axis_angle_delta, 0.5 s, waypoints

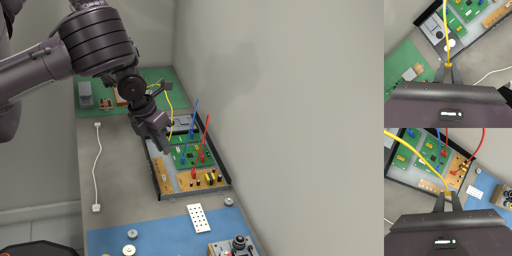R 484 -97 122, 39 -10 -91, 47 -83 29, 16. L 439 173 118, 39 -14 -91, -67 -72 -18, 16. Base. Camera 296 -869 774, 26 76 -59, 96 -27 7

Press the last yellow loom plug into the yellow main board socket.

right position: 4.9 4.4 -1.0; rotation: 0.59 -0.55 -0.58 30.1; gripper: 0.0
left position: 2.2 0.3 0.1; rotation: -0.38 -0.38 0.84 30.7; gripper: 0.0
